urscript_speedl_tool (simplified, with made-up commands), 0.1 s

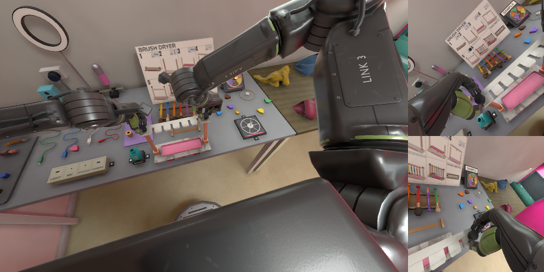R 6 398 365, -1 100 0, 58 1 81, 22, tips 16 27 124, 24 65 125, 6 65 125, -10 40 66, -21 40 59. L -228 396 301, 0 100 0, 11 0 -99, 22, tips 15 -28 124, 24 -65 126, 6 -65 125, -10 -40 66, -22 -39 59. Base. Head -16 56. Camera 624, 0 83 55, 100 0 0

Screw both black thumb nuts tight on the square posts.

right: speedl(in_tool([0.000, 0.000, 0.000, -0.03, 0.03, 0.56]), a=5)
right: rq_move(238)
right: set_thumb([0.001, 0.039, -0.009])
right: set_index([-0.005, -0.022, -0.005])
right: set_middle([0.000, -0.022, -0.005])
right: set_ring([0.000, 0.000, 0.000])
right: set_little([0.000, 0.000, 0.000])
left: speedl(in_tool([0.003, -0.001, -0.004, 0.00, -0.04, 0.53]), a=5)
left: rq_move(246)
left: set_thumb([0.010, -0.106, -0.035])
left: set_index([-0.009, 0.052, -0.019])
left: set_middle([-0.005, 0.051, -0.016])
left: set_ring([0.000, 0.000, -0.015])
left: set_little([0.004, 0.000, -0.010])
set_base([0.000, 0.000, 0.00])
set_head([0.00, 0.00])
